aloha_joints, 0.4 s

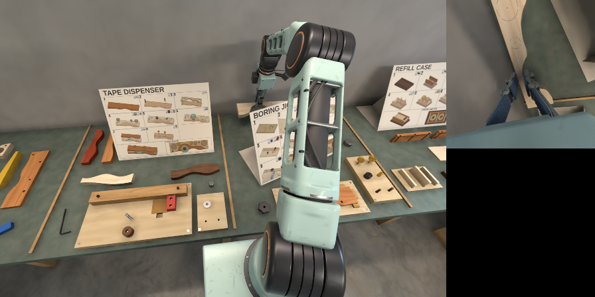R joints 18 53 13 64 -11 54 -94, 703 -123 122, 18 -1 -98, -98 3 -18, 16. Torso joints 430. Base. Camera -5 126 680, 62 -7 -78, -11 -99 0
[0.307, 0.916, 0.220, 1.119, -0.184, 0.944, -1.634, 0.11, 0.430, 0.000, 0.000, 0.000]

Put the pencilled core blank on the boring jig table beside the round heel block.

[0.274, 0.803, 0.215, 1.237, -0.184, 0.974, -1.575, 0.00, 0.430, 0.000, 0.000, 0.000]
